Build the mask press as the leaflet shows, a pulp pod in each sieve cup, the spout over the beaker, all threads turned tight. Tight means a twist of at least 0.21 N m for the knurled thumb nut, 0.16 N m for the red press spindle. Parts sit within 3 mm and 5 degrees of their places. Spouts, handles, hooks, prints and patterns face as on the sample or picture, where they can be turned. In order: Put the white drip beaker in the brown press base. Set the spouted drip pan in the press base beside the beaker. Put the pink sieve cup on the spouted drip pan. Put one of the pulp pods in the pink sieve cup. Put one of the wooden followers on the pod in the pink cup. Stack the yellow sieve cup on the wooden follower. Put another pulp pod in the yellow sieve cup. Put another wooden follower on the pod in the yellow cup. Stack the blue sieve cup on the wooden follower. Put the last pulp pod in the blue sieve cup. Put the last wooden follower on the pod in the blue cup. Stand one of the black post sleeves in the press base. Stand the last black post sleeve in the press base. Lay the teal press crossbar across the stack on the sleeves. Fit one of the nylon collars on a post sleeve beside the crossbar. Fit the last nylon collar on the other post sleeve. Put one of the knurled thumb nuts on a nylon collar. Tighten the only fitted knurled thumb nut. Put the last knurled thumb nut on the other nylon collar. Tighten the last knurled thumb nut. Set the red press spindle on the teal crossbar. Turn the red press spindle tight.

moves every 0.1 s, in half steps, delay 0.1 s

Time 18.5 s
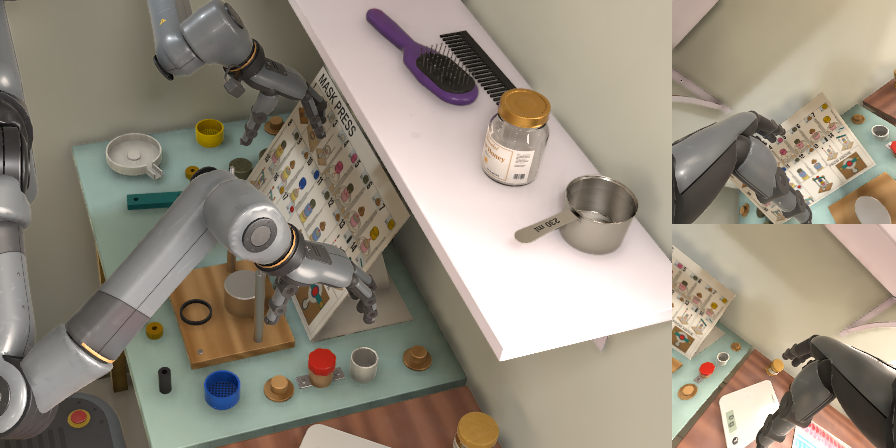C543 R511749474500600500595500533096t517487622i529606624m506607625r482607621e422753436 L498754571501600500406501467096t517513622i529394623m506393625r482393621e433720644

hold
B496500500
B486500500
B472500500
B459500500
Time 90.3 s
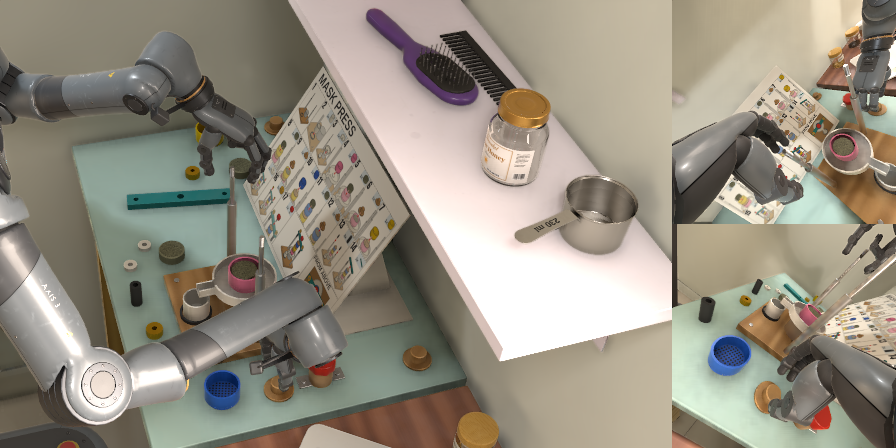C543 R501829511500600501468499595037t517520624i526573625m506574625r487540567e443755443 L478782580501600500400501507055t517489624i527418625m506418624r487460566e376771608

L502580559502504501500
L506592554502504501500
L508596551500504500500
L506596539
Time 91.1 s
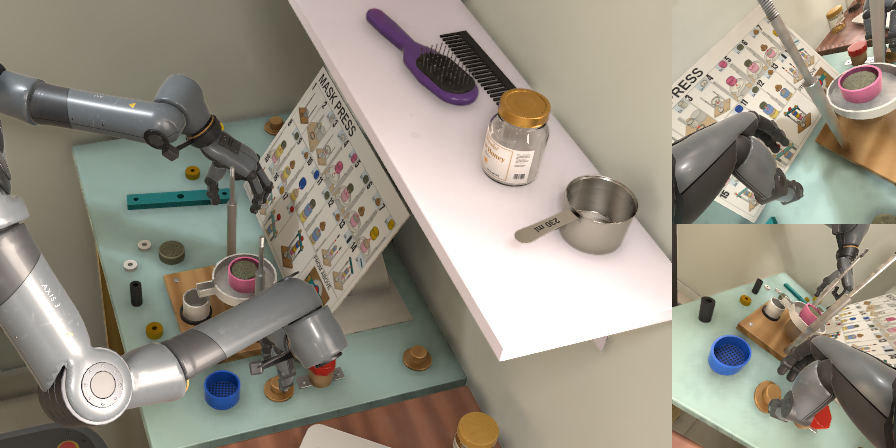C543 R502829511500600501468499595037t517520624i526573625m506574625r487540567e443755443 L479815598501600500401501511055t517489624i527418625m506418624r487460566e365769612

hold
hold
L500498500500502500500
hold
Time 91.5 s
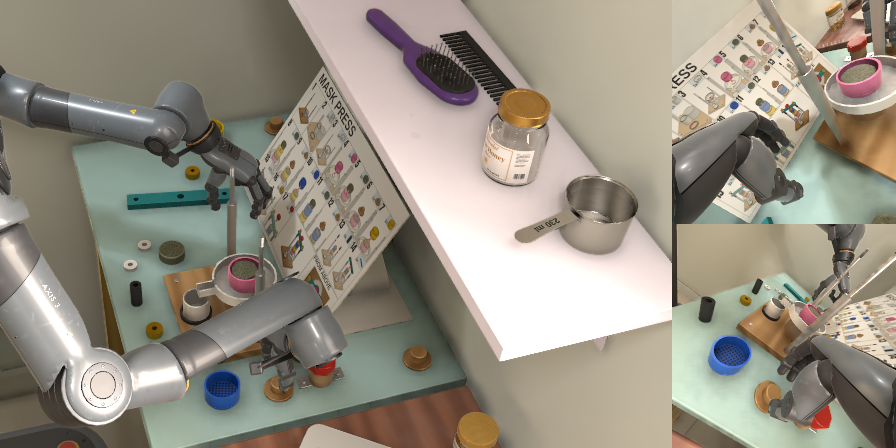C543 R502829511500600501468499595037t517520624i526573625m506574625r487540567e443755443 L479819598501600501401501511055t517489624i527418625m506418624r487460566e365770611

hold
R500510500
R500518500
R500522500
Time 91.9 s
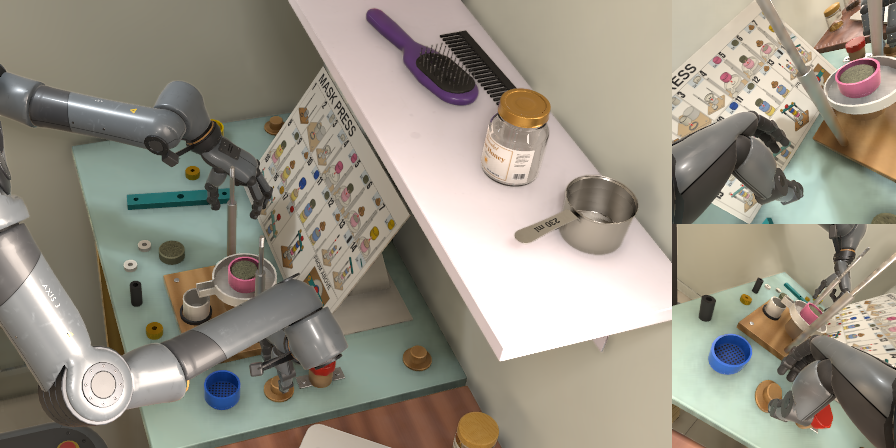C543 R502830511500600501468499595037t517520624i526573625m506574625r487540567e443755443 L479818598501600501401501512055t517489624i527418625m506418624r487460566e365769611

R500522500
R500522500
R500520500
R500512500
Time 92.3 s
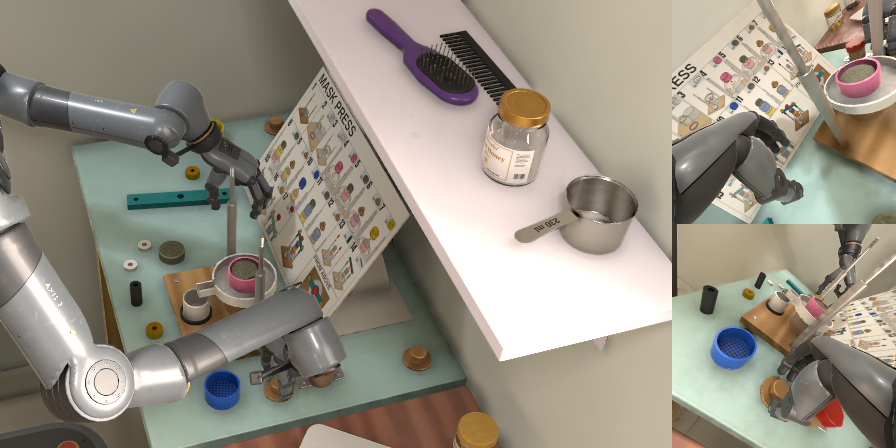C543 R502835511500600501468499595037t517520624i526573625m506574625r487540567e443756445 L479818598501600501401501512055t517489624i527418625m506418624r487460566e365769611

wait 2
Rt500503500i500497500m500497500
Rt500508500i499494500m500495500
Rt500507500m500495500
Rt500504500i499494500m500495500
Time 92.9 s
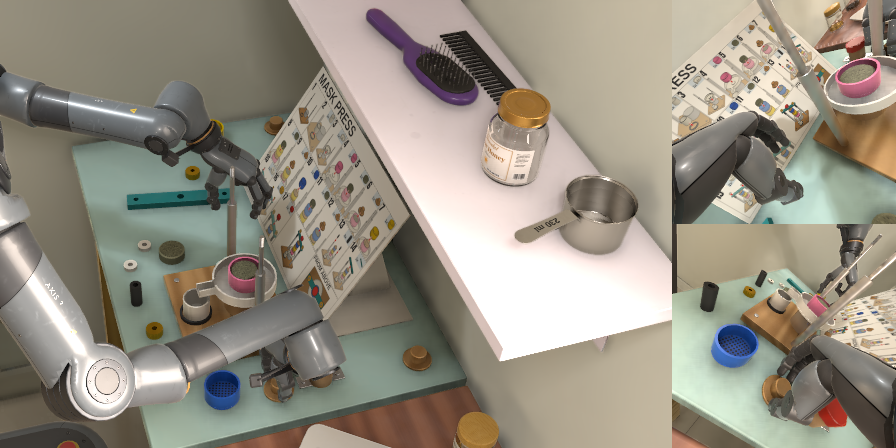C543 R502836511500600501468499595032t517523624i526571625m506571625r487540567e443757446 L479818598501600501401501512055t517489624i527418625m506418624r487460566e365769611

Rt500504500i500495500m500495500
Rt500501499i500498499m500499499
Rt501508498i500496499m500497499r500500498
Rt502514496i500494498m500495498r500500497
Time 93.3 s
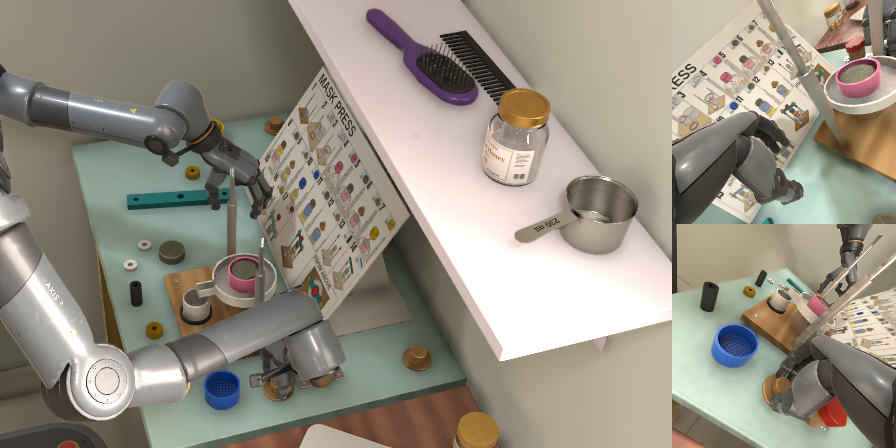C543 R502836511500600501468499595023t517527624i525566625m506566625r487540567e443757446 L479818598501600501401501512055t517489624i527418625m506418624r487460566e365769611

R500496500t502515496i499493498m500494498
R500480500t501515496i499491497m500493497r500500497
R496462500500502500500r500500497
R473448502500508500500t501515496i499491498
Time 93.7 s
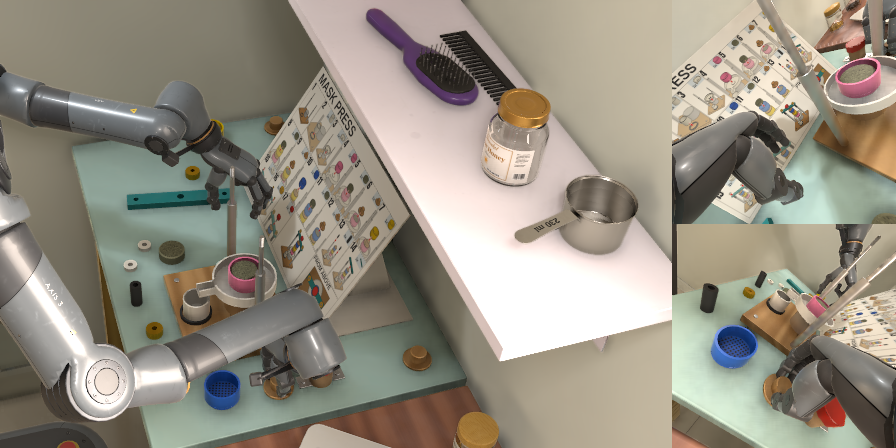C543 R502835511500600501468499595020t517529623i525566625m506566624r487540564e443756445 L479818598501600501401501512055t517489624i527418625m506418624r487460566e365769611

R447442504500516500500m500493498r500500497
R422442507500524500500t502516496i499491498
R406446510499528502500t502516495r500500497
R399450511499528502500r500501497
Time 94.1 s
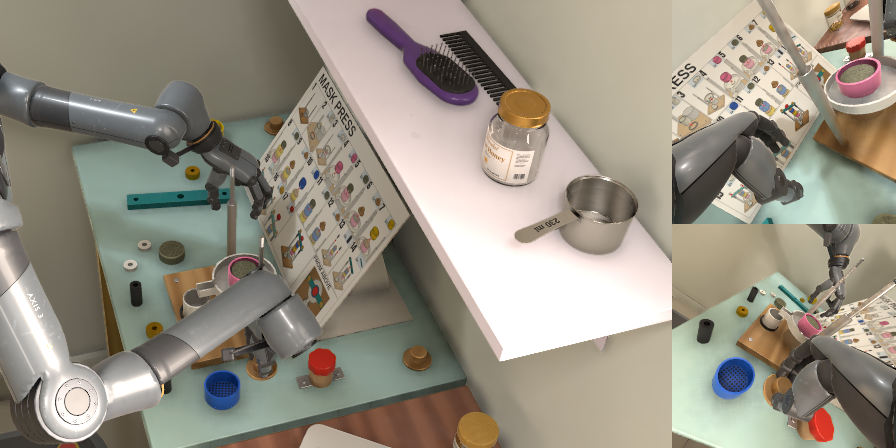C543 R492822512500600500479500598020t516529623i525565625m506565624r487540560e434754435 L479818598501600501401501512055t517489624i527418625m506418624r487460566e365769611

R400452512502530501500
R412452516502530501500e417498471
R425456522499530502500r500501499e425506487
R444462532499528502500e442516505
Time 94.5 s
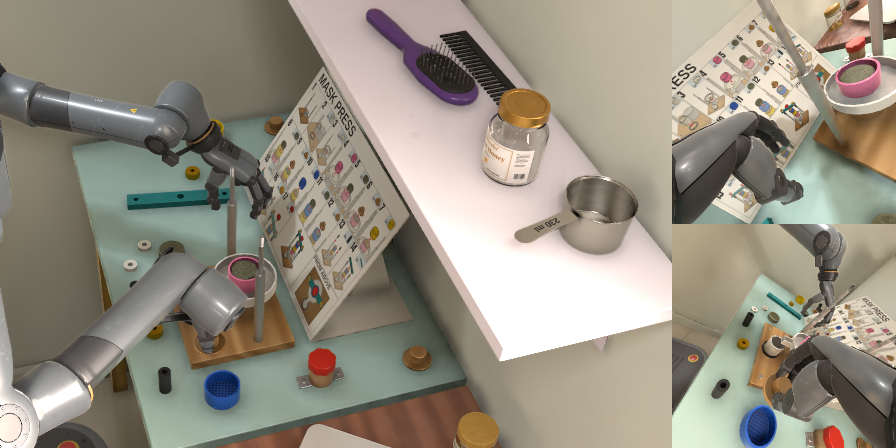C543 R472812515500600500501500600020t516529623i525565625m506565624r487541557e416753425 L479818598501600501401501512055t517489624i527418625m506418624r487460566e365769611

R465468540500526500500
R489476549500526500500
R509482559500526500500
R532488571500526500500
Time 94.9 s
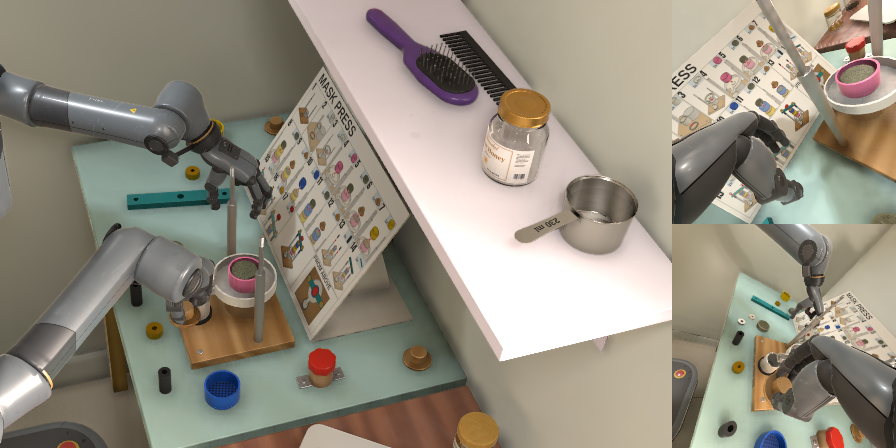C543 R463805523500600500521500598020t516529623i525565625m506565624r487542557e407758429 L479818598501600501401501512055t517489624i527418625m506418624r487460566e365769611

R551494578500524500500
R564498584500524500500
R567498585500524500500
R561500578501522498500
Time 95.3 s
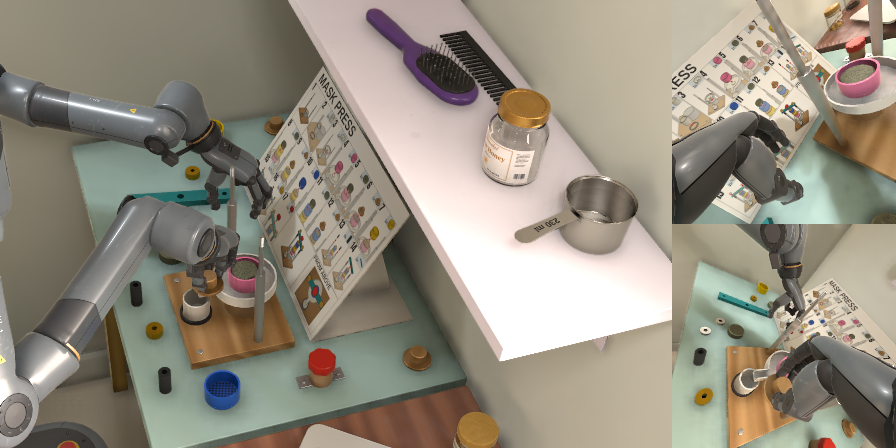C543 R471803536499600500537501593020t516529623i525565625m506565624r487542557e414768445 L479818598501600501401501512055t517489624i527418625m506418624r487460566e365769611

R553502566501518498500
R534508544501512498500
R519514523501506498500
R508518507
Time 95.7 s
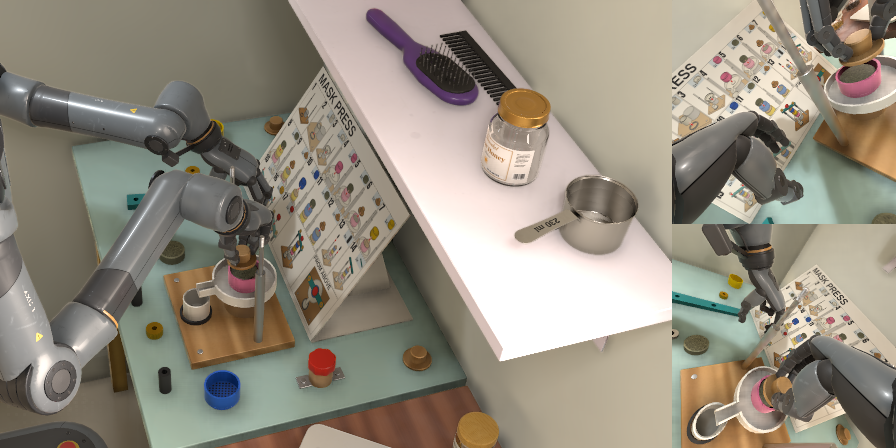C543 R484804552499600500551501586020t516529623i525565625m506565624r487542557e423771460 L479818598501600501401501512055t517489624i527418625m506418624r487460566e365769611

R504520501500502500500
R501514498
hold
hold
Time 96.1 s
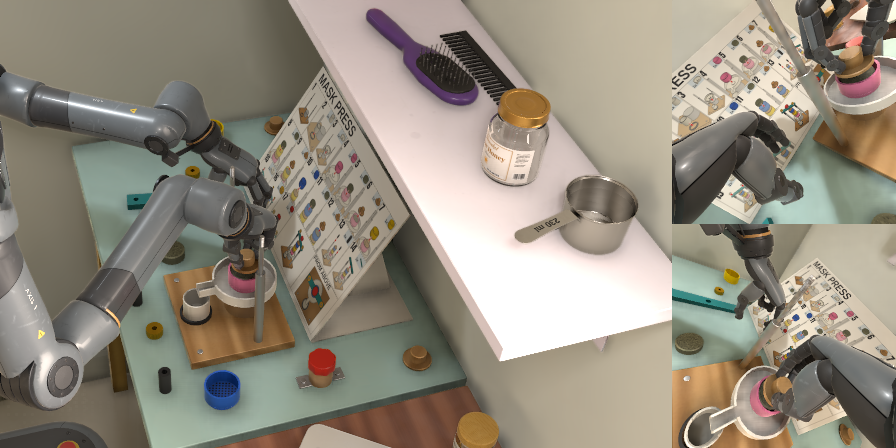C543 R485808554499600500553501585020t516529623i525565625m506565624r487542557e423772462 L479818598501600501401501512055t517489624i527418625m506418624r487460566e365769611

R500500500
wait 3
R498502499502500501500
R499506497506500502500
R500506496506500502500
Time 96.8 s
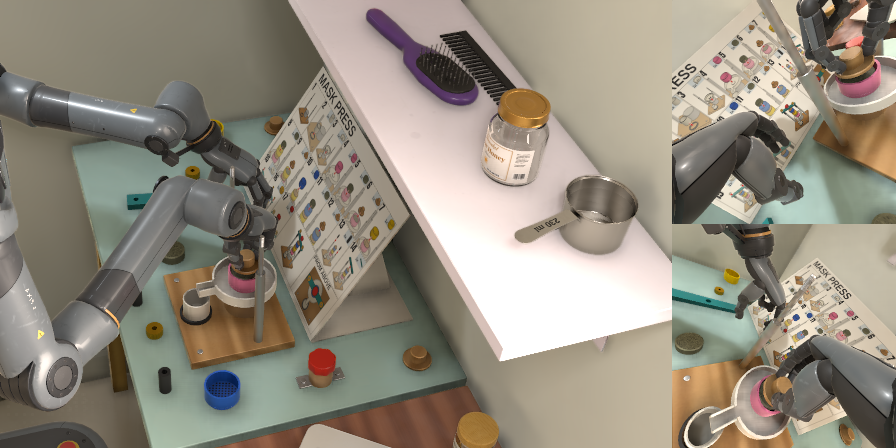C543 R485808554499600500553500585020t516529623i525565625m506565624r487542557e422772462 L479818598501600501401501512055t517489624i527418625m506418624r487460566e365769611

R500506496505500504500t503516496m500492497r500501500
R501508498
R500510500
R499510502
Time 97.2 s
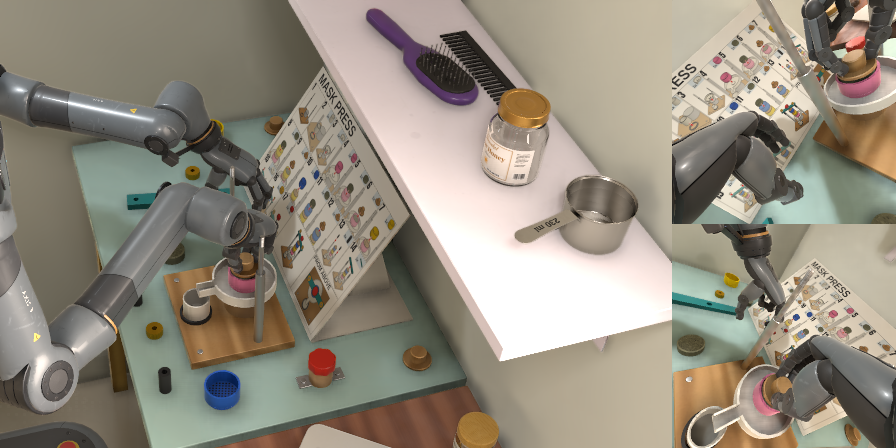C543 R485809553497600504553498585020t517529623i525565625m506565624r486542557e421772460 L479818598501600501401501512055t517489624i527418625m506418624r487460566e365769611

R500510500
hold
hold
hold
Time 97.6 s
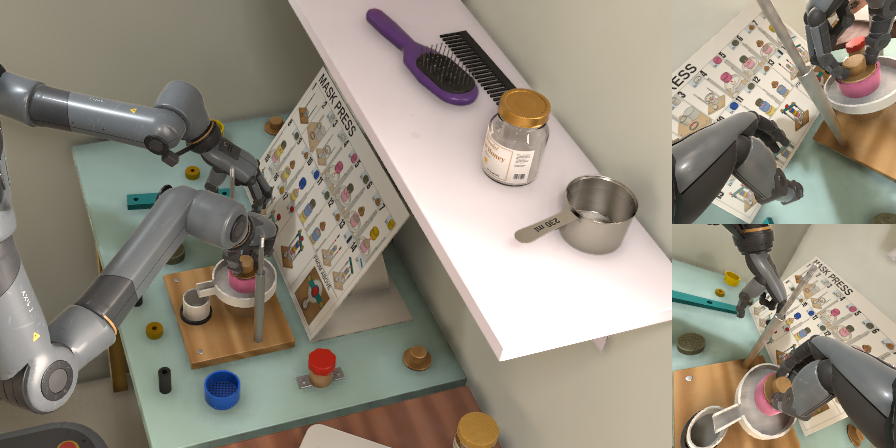C543 R485811554497600504553498585020t517529623i525566625m506565624r486543557e421772461 L479818598501600501401501512055t517489624i527418625m506418624r487460566e365769611

Rt501512497i499493498m500494498 L500486506500498500500t500503500i500496500m500496501
Rt500504499i500497499m500498499 L495476517500494500500t500506500i501493500m500493501
Rt500499500i500501500m500501500 L487484549500488500500t500506499m500494500
Rt500499500i500501500m500501500 L481500581500480500500
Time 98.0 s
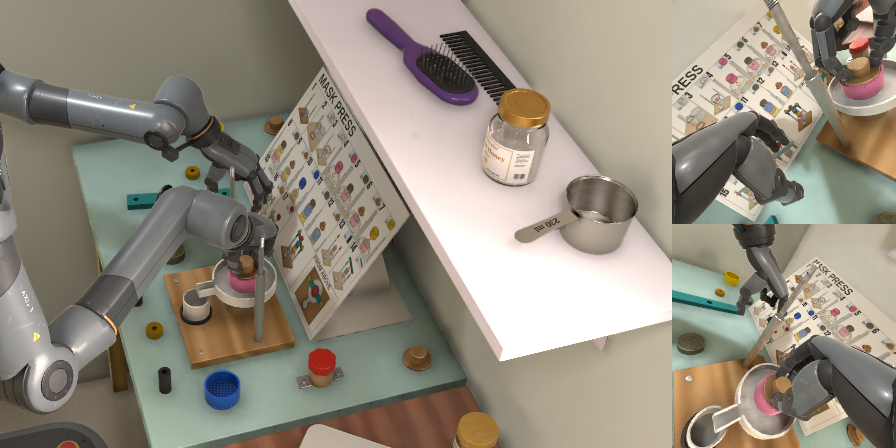C543 R485811554497600504553498585020t517529623i525566625m506565624r486543557e421772461 L478816600501600501400501510061t517491624i527414625m506414625r487460566e365769612

Rt500498500i500502500m500502500 L477508601500474500500i500499500
R500500500t500497500i500502500m500502500 L474510608500472500500t500501500
R498482499498500499500t500494500i501506500m500506500r500499502 L474512608500474500500
R497462497497500497500t500493500m500506500r500499505 L474512608502474501500
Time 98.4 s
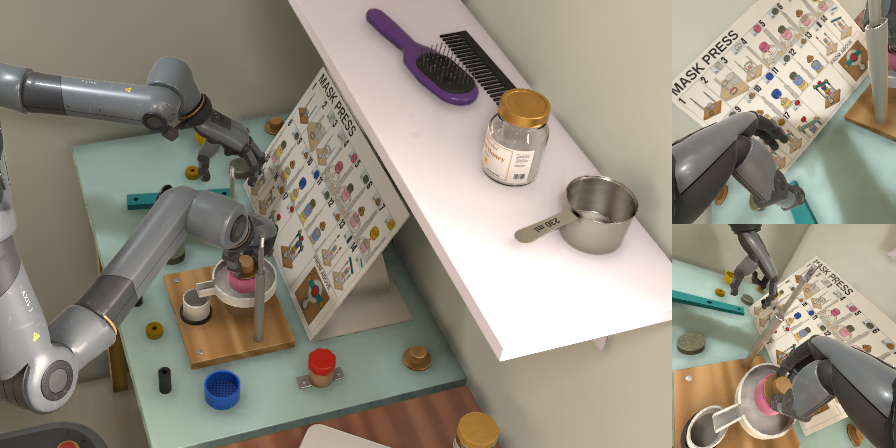C543 R485811554497600504553498585024t517527623i525568625m506567624r486543557e421772461 L474816617501600500400501495068t517495623i527411625m506411624r487460566e359767615

R489452489495502496500t500495500m500504500r500498506 L475510606502472501500
R477456476495504496500i500501500r500498506 L475510606500472500500
R460482454496506499500r500499505 L474510608500472500500
R444510435498508499500r500500504 L473510605502474501500
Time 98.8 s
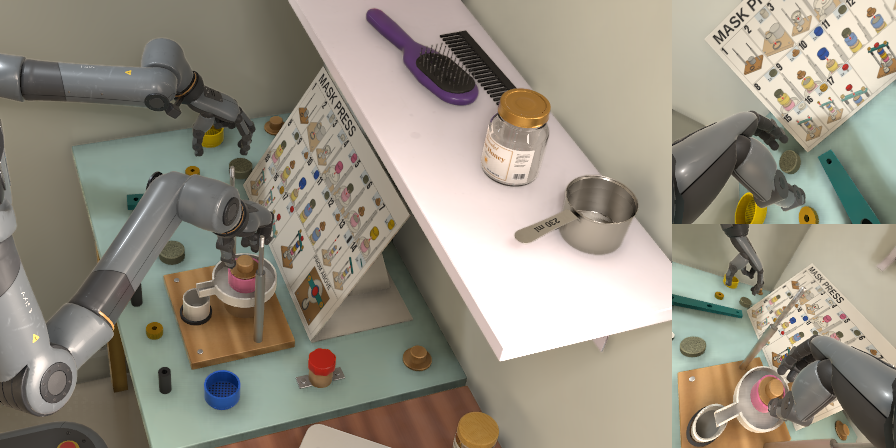C543 R483803551500600501554499584036t517520623i526573625m506573624r487541563e420771459 L468819643501600500404501473069t517496624i527411625m506411624r487460566e357765617

R435528425500510500500 L475510600503474499500
R434534422499510502500 L477514590503476499500
R451534422499510502500 L485522559500484500500
R476532426500512500500e429474457 L493528527
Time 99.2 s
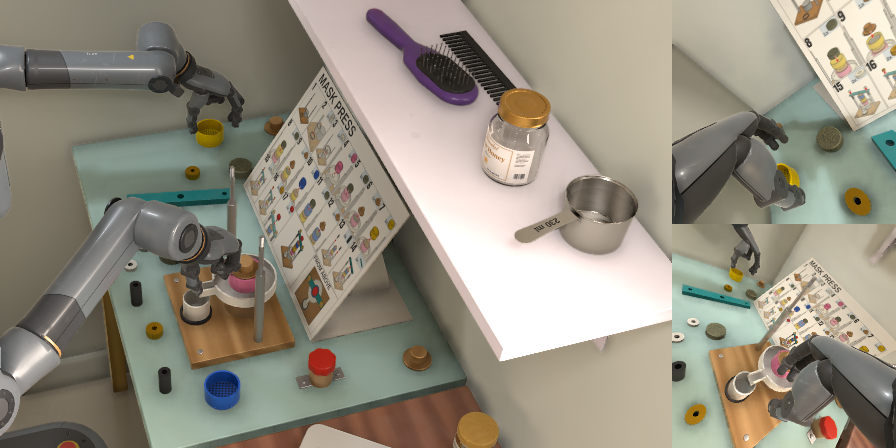C543 R470807536500600500560500580036t517520623i526573625m506573624r487541566e403769446 L463821664501600501411501455069t517496624i527411625m506411624r487460566e358764620

R507532428500514500500 L499520508
R536530431498514499500
R559526433497514501500
R567526441499514502500
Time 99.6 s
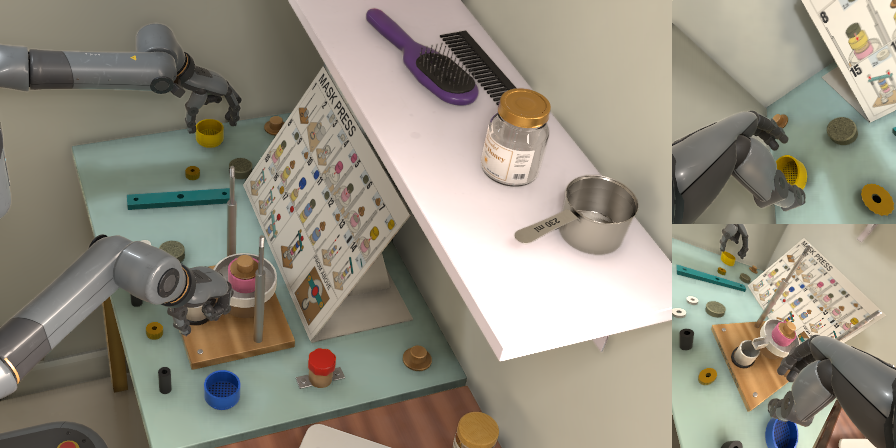C543 R470813520500600500567500574036t517520623i526573625m506573624r487541566e393764438 L462825668501600500412501453069t517496624i527411625m506411624r487460566e359764620

R553524459500510500500
R531522476500506500500
R511512489
hold
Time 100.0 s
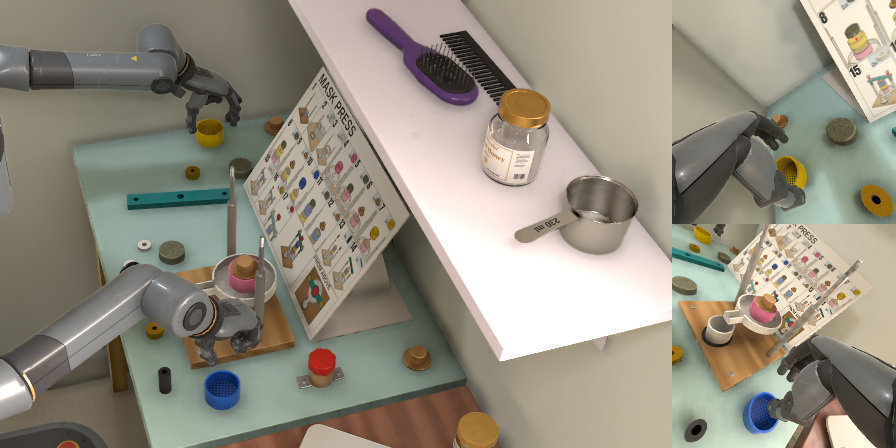C543 R481818511499600500572501569036t517520623i526573625m506573624r487541566e397763436 L462825668501600501412501453069t517496624i527411625m506411624r487460566e359764620

hold
hold
L500502500506500502500
L499502502512500507500
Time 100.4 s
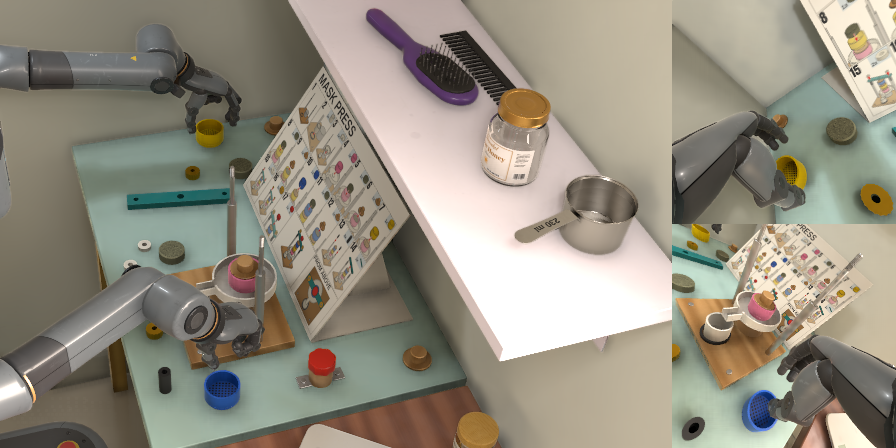C543 R481819510499600500573501569036t517520623i526573625m506573624r487541566e397763436 L462825668501600501412501453069t517496624i527411625m506411624r487460566e359764620

R500500500 L499504504520500510500
L500504504525498512500
L500506506528498516500
L500506506529500518500
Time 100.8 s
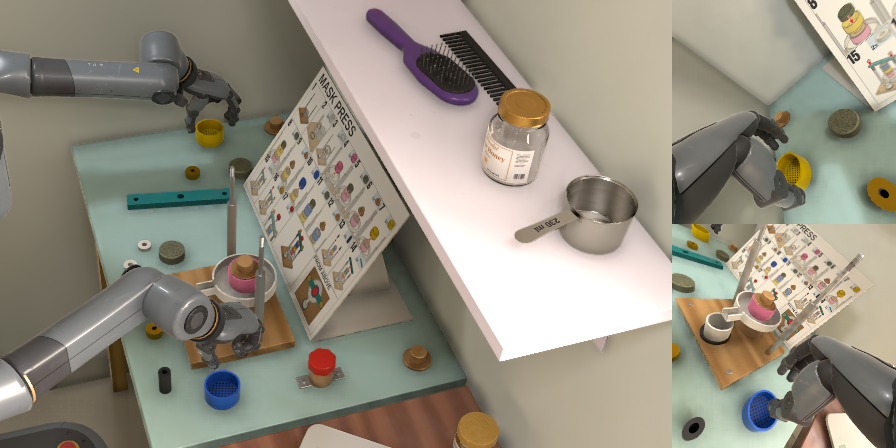C543 R481819510499600500573501569036t517520623i526573625m506573624r487541566e397763436 L462826669496599511412501453069t517496624i527411625m506411624r487460566e360766618

L499506508530500516500
L500506506528500516500
L499508504523500513500
L499510504518500509500
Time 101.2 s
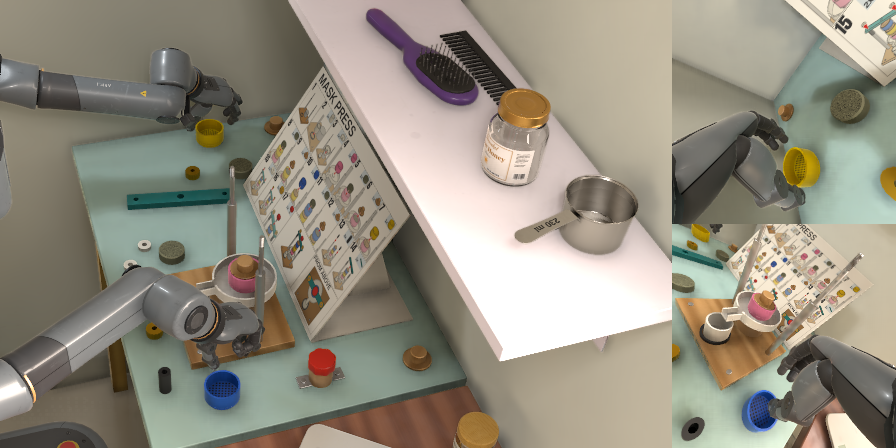C543 R481819510499600500573501569036t517520623i526573625m506573624r487541566e397763436 L461827671484593532412501452069t517496624i527411625m506411624r487460566e364767616

L499516502
L500524500504500501500
L500528500
L500526500
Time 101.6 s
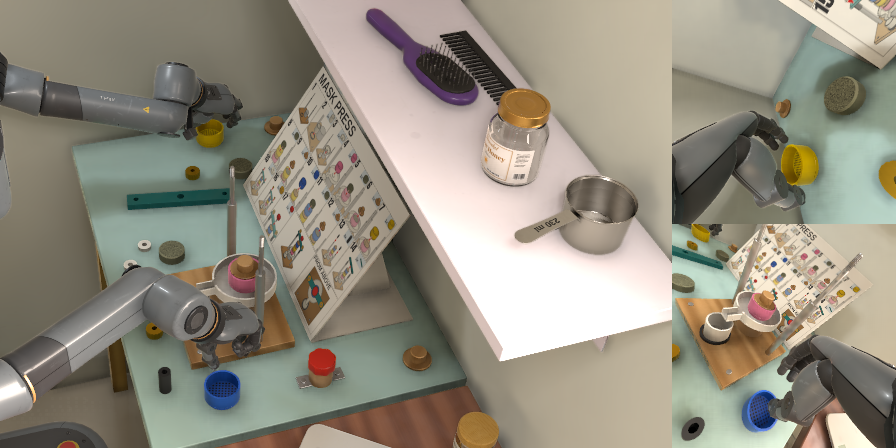C543 R481819510499600500573501569036t517520623i526573625m506573624r487541566e397763436 L461830672478588542412501452069t517496624i527411625m506411624r487460566e366768614

L500516500
hold
hold
L498500499
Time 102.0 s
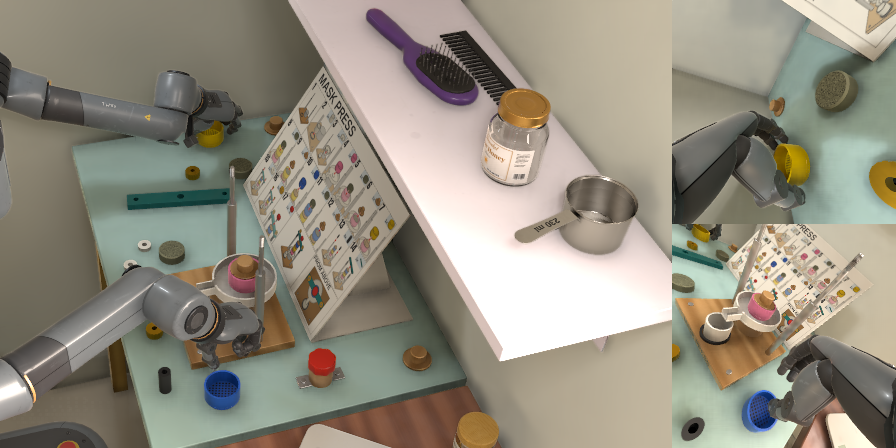C543 R481819510499600500573501569036t517520623i526573625m506573624r487541566e397763436 L461834672478588542412501452069t517496624i527411625m506411624r487460566e368768614

hold
hold
Lt500494500i500505500m500506500
Lt500489500i499511500m500511500
Lt500496500i500501500m500501500
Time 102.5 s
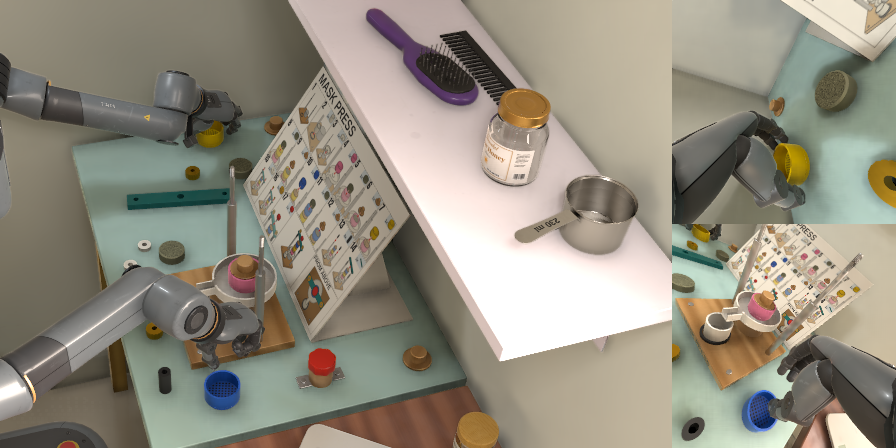C543 R481819510499600500573501569036t517520623i526573625m506573624r487541566e397763436 L461834672478588542412501452067t517495624i527412625m506412624r487460566e367768614

Lt500493500i500503500m500503500r500500498
Lt500502500i500503500m500500501r500500501
Lt500499500i500502500m500502500r500500501
Lt500495500i500503500m500504500r500500499
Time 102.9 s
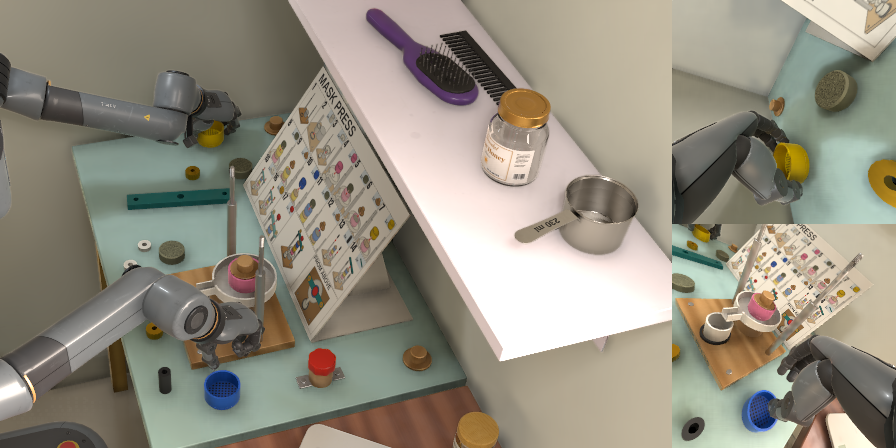C543 R481819510499600500573501569036t517520623i526573625m506573624r487541566e397763436 L461834672478588542412501452055t517488624i527417625m506417625r487460565e367768614

Lt501488499i500503500m500505499r500500497
L502496494t501488499m500505499
L506492485t501488499i500506500m500507499r500500497
L509492471i499507499m500508499r500500497
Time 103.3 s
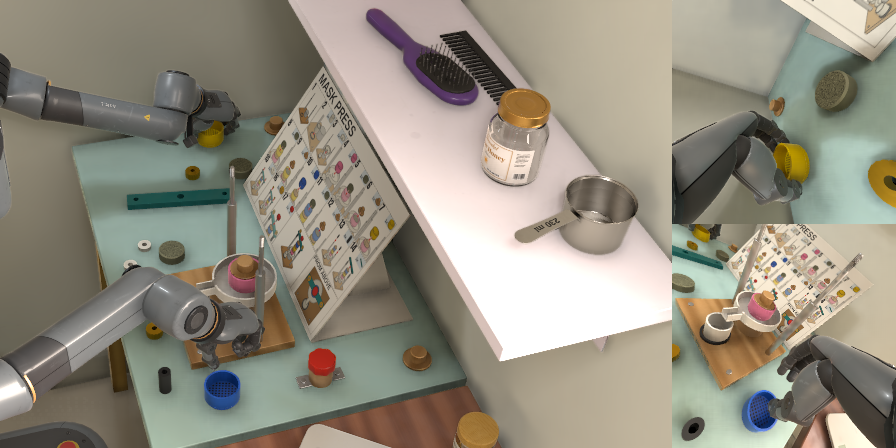C543 R481819510499600500573501569036t517520623i526573625m506573624r487541566e397763436 L461834672478588542412501452052t517487624i527418625m506418625r487460564e367768614

R500500500 L514496458
L514502458t500488499r500500497
L511506472
L505506487
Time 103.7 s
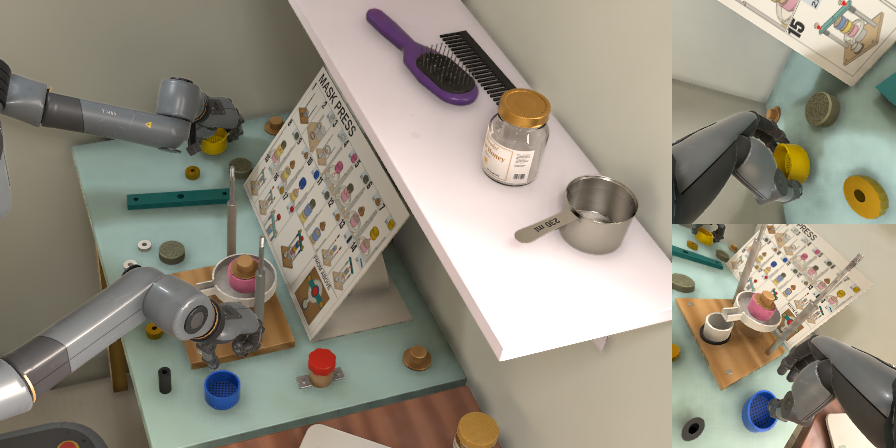C543 R481819510499600500573501569036t517520623i526573625m506573624r487541566e397763436 L463833665478588542412501452052t517487624i527420625m506419625r487460561e368770611

L501504496i500505500r500499497
hold
hold
hold
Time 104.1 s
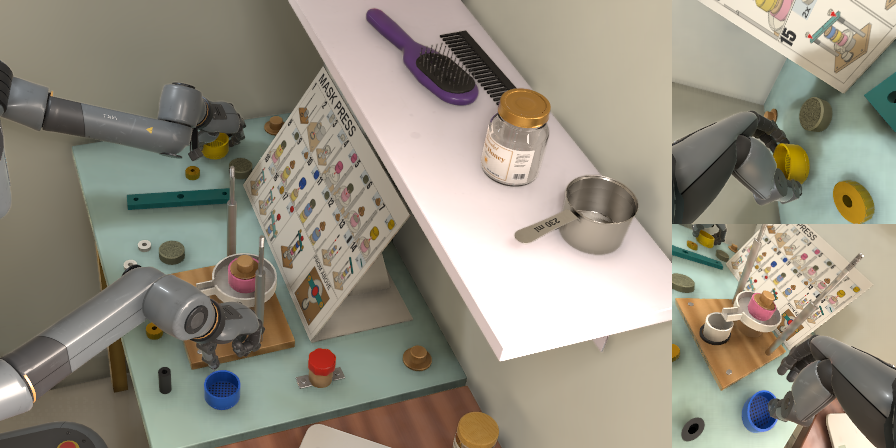C543 R481819510499600500573501569036t517520623i526573625m506573624r487541566e397763436 L464834663478588542412501452052t516487624i527419625m506419625r487459558e369770610

Lt501494500i500503500m500503500
Lt501500500i500500499m500501500
Lt500501500i500499500m500499500
Lt500501500i500498500m500498500
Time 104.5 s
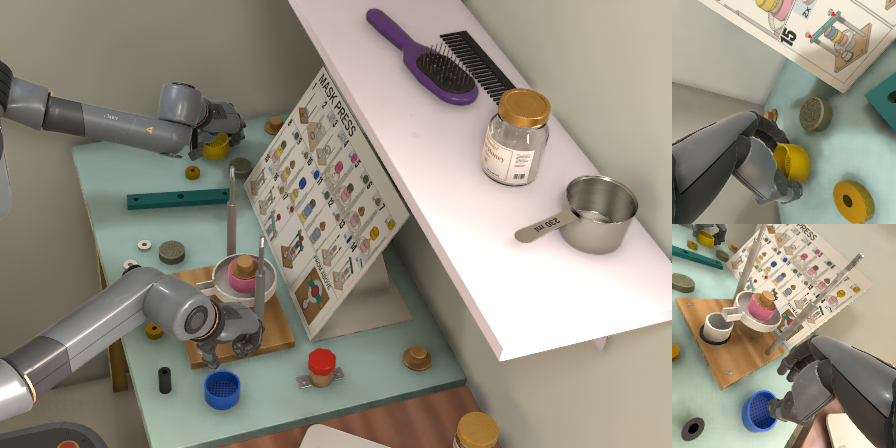C543 R481819510499600500573501569036t517520623i526573625m506573624r487541566e397763436 L464834663478588542412501452054t517488624i527419625m506419625r487459557e369770610

Lt499502500i500497501m500497500
Lt500503500i500497500m500497500
Lt500507500i501494500m500494500r500501504
Lr500501505
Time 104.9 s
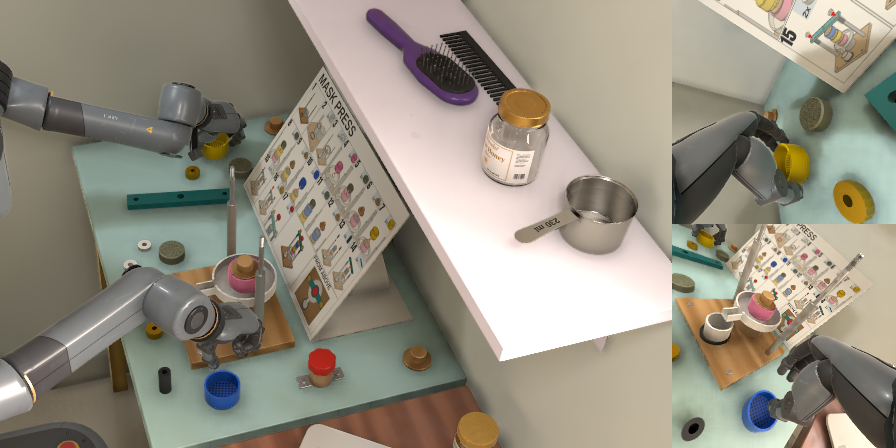C543 R481819510499600500573501569036t517520623i526573625m506573624r487541566e397763436 L464834663478588542412501452059t516491624i527416625m506415625r487459557e369770610

Lt500504500r500500507
Lr500500506
L500492500
L500476500
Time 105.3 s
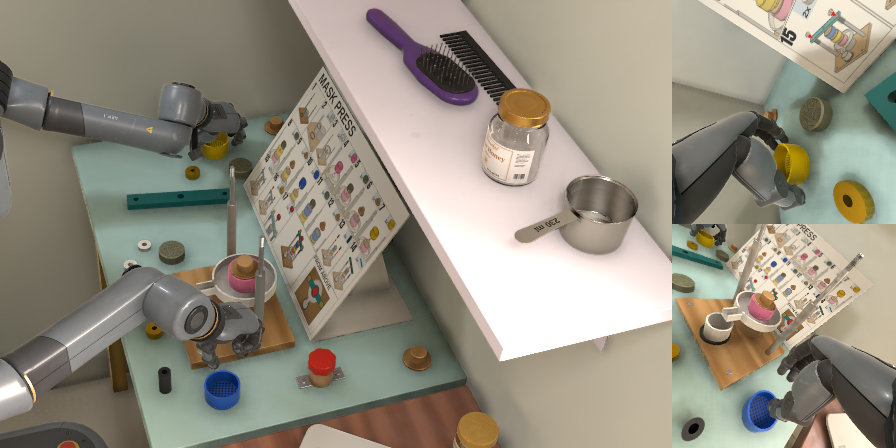C543 R481819510499600500573501569036t517520623i526573625m506573624r487541566e397763436 L464834663478588542412501452068t517496624i527411625m506411625r487459565e369770610

L500468500494500498500r500500501
L497472501486500492500
L499480504478500489500
L498488506473500487500
